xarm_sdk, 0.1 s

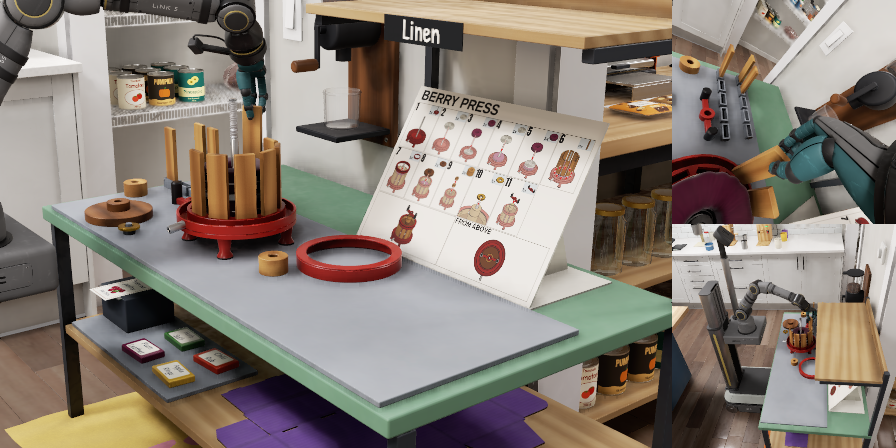R 555 -91 226, -2 -2 -100, 78 62 -3, 7, tips 12 31 105, 17 50 105, 3 49 105. Base. Camera -361 -1557 558, 57 76 -30, 80 -60 0
arm.set_servo_cartesian([555.3, -90.6, 225.8, -178.2, 0.1, 128.5])
arm.set_gripper_position(69)
arm.move_thumb(12.4, 30.6, 104.6)
arm.move_index(17.5, 50.2, 105.0)
arm.move_middle(2.8, 49.3, 105.4)
base.move(0.0, 0.0, 0.0)

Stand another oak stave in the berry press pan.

arm.set_servo_cartesian([552.0, -93.0, 205.4, -178.2, 0.1, 130.0])
arm.set_gripper_position(0)
arm.move_thumb(12.0, 35.7, 103.1)
arm.move_index(17.3, 48.3, 104.5)
arm.move_middle(3.0, 47.3, 104.9)
base.move(0.0, 0.2, 0.0)
